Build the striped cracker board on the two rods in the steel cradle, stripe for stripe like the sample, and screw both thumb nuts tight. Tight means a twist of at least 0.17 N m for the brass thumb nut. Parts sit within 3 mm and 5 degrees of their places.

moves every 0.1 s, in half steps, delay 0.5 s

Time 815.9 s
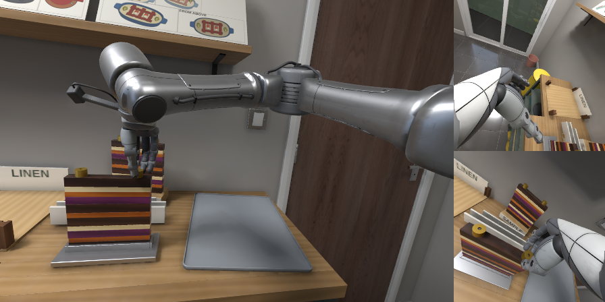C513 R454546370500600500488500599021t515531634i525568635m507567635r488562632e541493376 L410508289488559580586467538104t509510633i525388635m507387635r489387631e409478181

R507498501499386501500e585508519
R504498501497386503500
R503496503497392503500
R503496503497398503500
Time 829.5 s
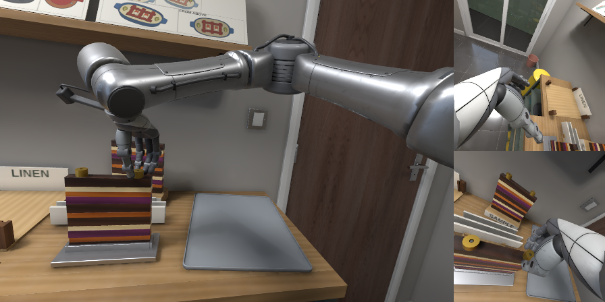C513 R453547369501600500503500600027t515529634i525571635m506573635r488573632e537482371 L410508289488559580586466537104t509510633i525388635m507387635r489387631e409478181

R499498499499498501500m501500500
Rt500502500i500497500m501498500r500496500
Rt501505500i500494500m500494500r500493500
R506498500t501506500i500491500m500491500
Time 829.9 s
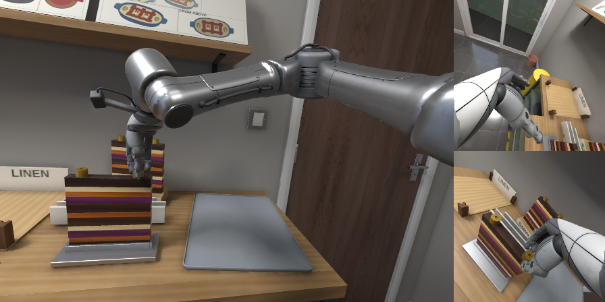C513 R454547370501600501447500585028t515529634i525572635m506573635r488573632e552483377 L411508289488559580587467537104t509510633i525388635m507387635r489387631e409478181

Rt501505500i500495500m500494500r500494500
Rt500503499m500499500r500495500
Rt501516495i499494497m500497498
Rt503528489i498487494m499493496
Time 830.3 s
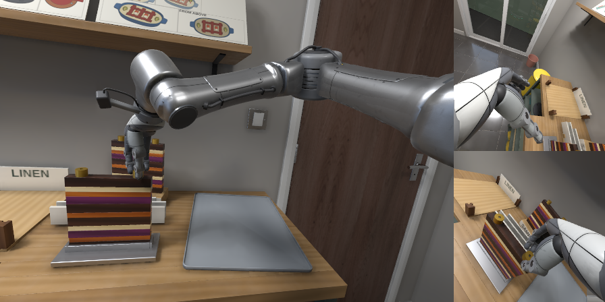C513 R453547370500600500446500584024t515530634i525570635m507571635r488570632e552483377 L410508289488559580586467538104t509510633i525388635m507387635r489387631e409478181

Rt503531487i498485494m499490496
R503498500500516500500t502521492i499490496m500492496
R501498499500554500500t502523491i498488495m500490496e448490480
R499498499500590500500t502526490i498486495m500489496
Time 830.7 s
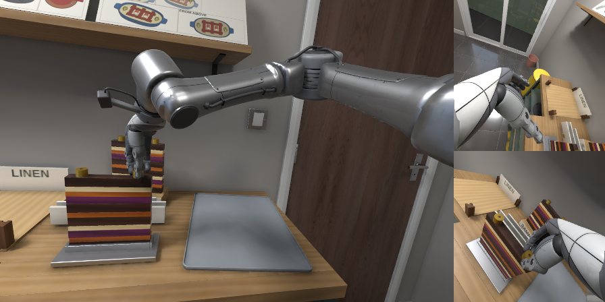C513 R454547370500600500446500584016t516533634i525564635m507568636r488563632e553483377 L410508289488559580586467538104t509510633i525388635m507387635r489387631e409478181

R500498497501606499500t503529488i497484494m500488495
R503498497501592499500t501517494i499493497m500492497e413498460
R504498498501552499500t500501499i500502500m500498499
Rt499496501i501508502m499499500r500501500
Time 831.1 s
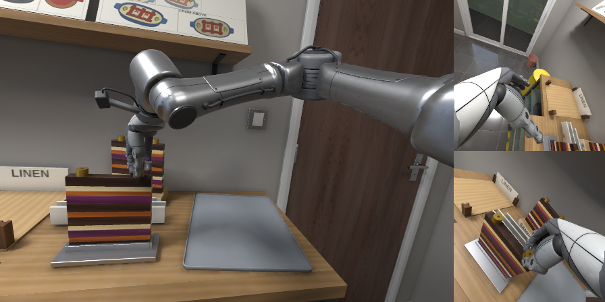C513 R454547370500600500453500588014t516536633i525564635m506569635r488563632e552483377 L410508289488559580586467538104t509510633i525388635m507387635r489387631e409478181

Rm500499500
Rt499497501i501505502m500501500r500502500
Rt500497500i500503501r500502500
Rt499495500i500505500m500504500r500504500
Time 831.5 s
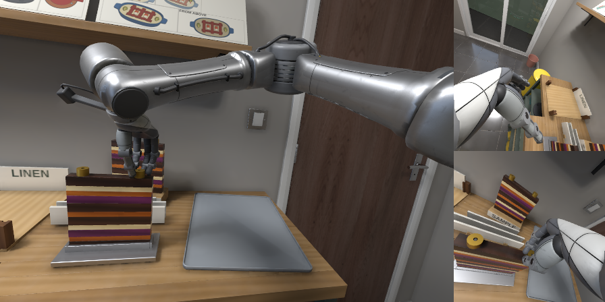C513 R453547369500600500518500598006t517541632i524556632m507571636r488563632e534481369 L410508289488559580586466538104t509510633i525388635m507387635r489387631e409478181

R504498498500500500500t499496500
Rr500503500
Rt500498500i500503500m500500499r500505500
R503500500500484500500i500503501m500499500r500506500
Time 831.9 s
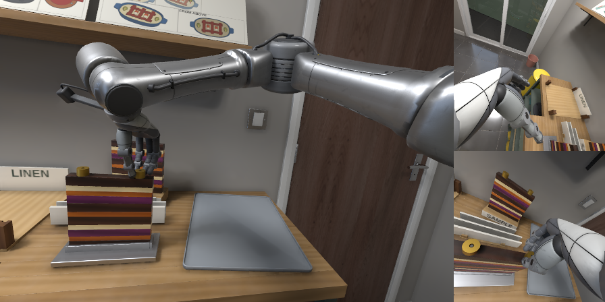C513 R453547370500600500519500598017t516535634i525565635m507571636r488564632e533481369 L410508289488559580586467538104t509510633i525388635m507387635r489387631e409478181

R503500500500444500500t500499500
R504498501500410500500t500499501
R507498501499396501500i500501500e593508540
R507496501499408501500
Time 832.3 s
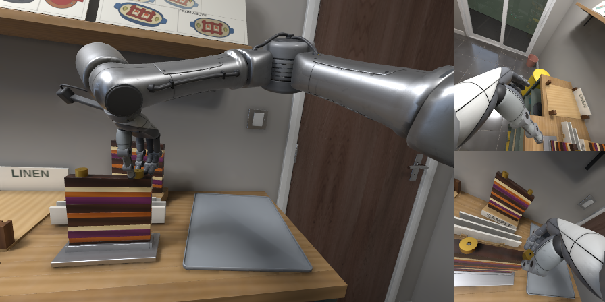C513 R454547370500600500520500598025t515531634i525569634m507574636r488568632e533481369 L410508289488559580586467538104t509510633i525388635m507387635r489387631e409478181

R506498500500448503500
R503498500500482503500
hold
Rt501504500i500498500m500496500r500496500
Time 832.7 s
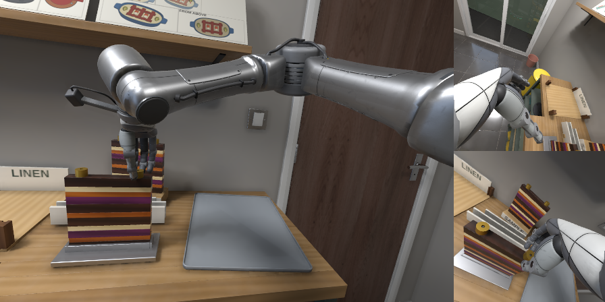C513 R453547370501600500467500594027t515529634i525572635m507573636r488573632e546482375 L410508289488559580586467537104t509510633i525388635m507387635r489387631e409478181

Rt501506500i500494500m500493500r500493500
Rt501506500i500491500m500490500
Rt500501500i500495500m500494500r500494500
Ri500495500m500500499r500495500
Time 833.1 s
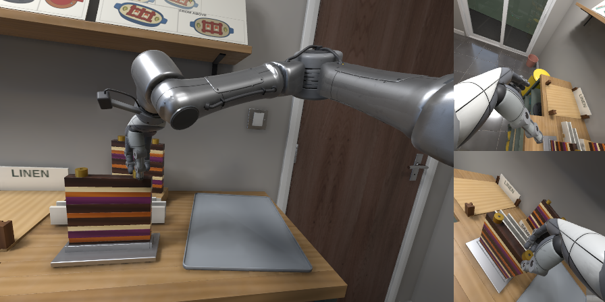C513 R454547370500600501446499584028t515529635i525573635m507573636r488573632e552483377 L410508289488559580586467538104t509510633i525388635m507387635r489387631e409478181

Rt501507498i499499499m500496498r500494500
Rt502520494i498492497m499493497
Rt504531488i498487494m499489496
R503498500500516500500t503528489i498487495
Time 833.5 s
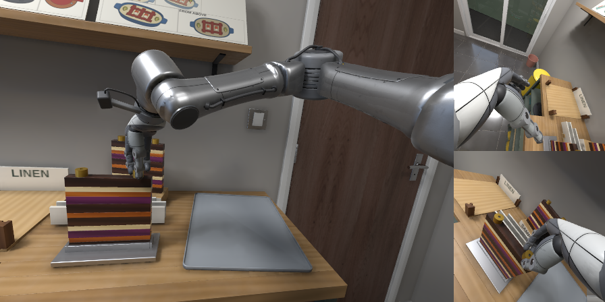C513 R454547370500600501446499584018t515532635i525565635m507567637r488566632e553483377 L410508289488559580586467538104t509510633i525388635m507387635r489387631e409478181

R501498499499556499500t503527490m500488495
R500498500499590499500t503529489i498486495m500486495e415492467
R500498497500604500500t503532486i497484493m500486494
R503498497501592499500t501519494i499492497m500491497
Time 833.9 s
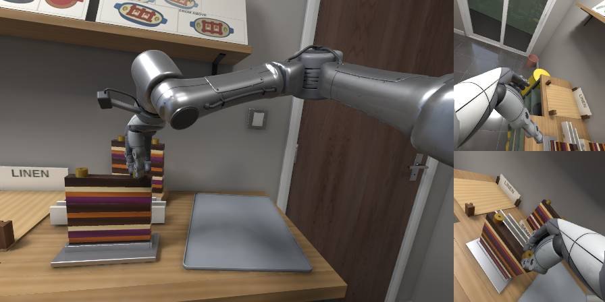C513 R454547370500600501446499584014t516535634i525563634m506568636r488561632e553483377 L410508289488559580586467538104t509510633i525388635m507387635r489387631e409478181

R504498498501552499500t500501499i500502500m499498499
R506498500501518499500t500497500i501505501m499499499r500501500
Ri500505501m499499499
Rt500498500i500504501m500500499r500502500
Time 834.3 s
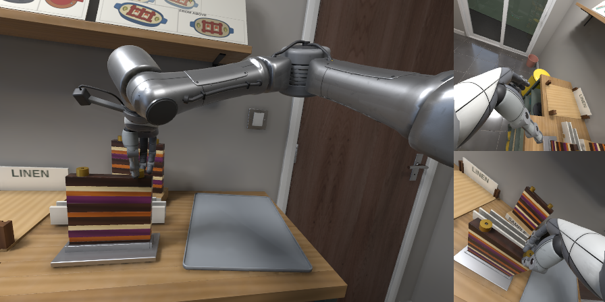C513 R453547370499600499496501600010t516537634i525559633m507569637r488560632e539482372 L410508289488559580586467538104t509510633i525388635m507387635r489387631e409478181

Rt500499500i500502500m500501500r500502500
Rt499496500i500505500m500504500r500505500
Rt499494500i500508501m500505500r500508500
Rt499496500m500503499r500509500
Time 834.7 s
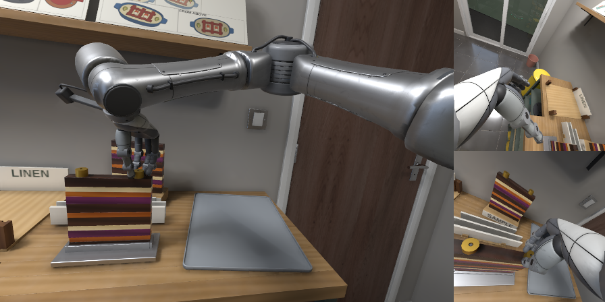C513 R453547370500600500520500598016t516534634i525563634m506569636r488561632e534482369 L410508289488559580586467538104t509510633i525388635m507387635r489387631e409478181

Ri500503501m500500499r500507500
R504498501500484500500
R504498501500446500500m500499500e541498520
R506498500499410501500
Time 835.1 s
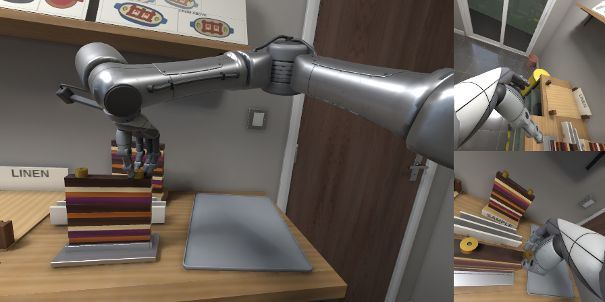C513 R453547370500600500519500598022t515531634i525567634m506572636r488565632e533482369 L410508289488559580586467538104t509510633i525388635m507387635r489387631e409478181

R507498501499394501500e593506540
R507498501500408503500
R506498500500448503500i500501500
hold
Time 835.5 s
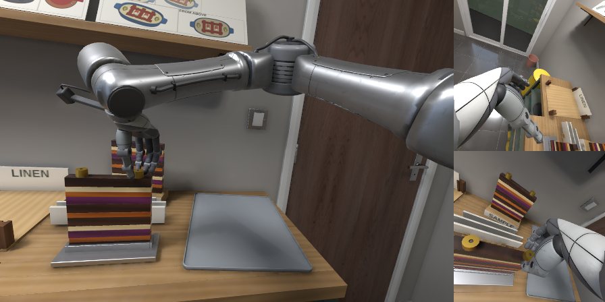C513 R453547370501600500503500600028t515528634i525572636m506573635r488573632e537482371 L410508289488559580586466537104t509510633i525388635m507387635r489387631e409478181

R499498499499498501500
Rt500502500i500496500m500497500r500496500
Rt501505500i500493500m500494500r500494500
Rt501508501i500490500m500491500r500494500
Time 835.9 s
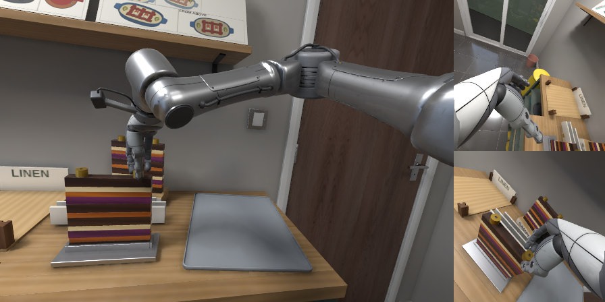C513 R454547370500600501447500585028t515528634i525572636m506573635r488573632e552483377 L411508289488559580587467537104t509510633i525388635m507387635r489387631e409478181

Rt501509501i500494500m500495500r500494499
Rt500498500i500499499m500495500r500494500
Rt501510496i499491497m500497498r500493500
Rt502522492i498485495m500494497
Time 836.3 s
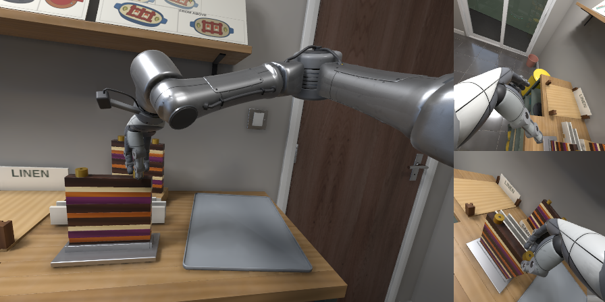C513 R454547370500600500446500584023t515530634i525569636m506570635r488570632e552483377 L410508289488559580586467538104t509510633i525388635m507387635r489387631e409478181

Rt504533487i497481493m500492496
R504498498500514500500t504534486i497479492m499491496
R501498499499554499500t503532487m499488495
R500498500499590499500t503528489i498484494e415490467
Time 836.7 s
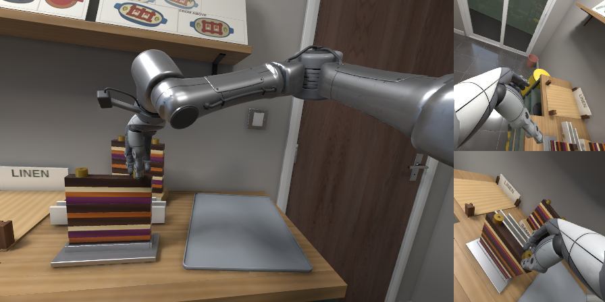C513 R454547370500600500446500584019t515531635i525568636m507566636r488563632e553483377 L410508289488559580586467538104t509510633i525388635m507387635r489387631e409478181

R500498497501606499500t503530487i497484494m500485494
R500498497501592499500t502519494i498491497m500491497
R503498497501552499500t500503499i499500499m500498499
R506498500501518499500t500498500i501504501m499500500r500501500
